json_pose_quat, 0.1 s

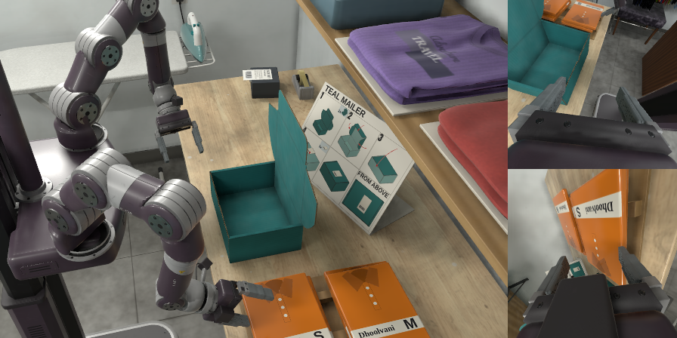R 415 -345 119, 84 -1 -55, -55 0 -84, 94. L 328 168 197, 14 -78 -61, -99 -15 -3, 94. Base. Camera 233 -1045 1186, 18 73 -66, 97 -24 0
{"right": {"position": [0.415, -0.345, 0.119], "rotation": [0.332, -0.620, 0.625, -0.339], "gripper": 0.094}, "left": {"position": [0.328, 0.168, 0.197], "rotation": [0.279, 0.675, -0.590, 0.345], "gripper": 0.094}, "base": [0.000, 0.000, 0.000]}

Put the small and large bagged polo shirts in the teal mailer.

{"right": {"position": [0.409, -0.345, 0.090], "rotation": [0.331, -0.617, 0.628, -0.340]}, "left": {"position": [0.326, 0.167, 0.198], "rotation": [0.278, 0.675, -0.590, 0.345]}}
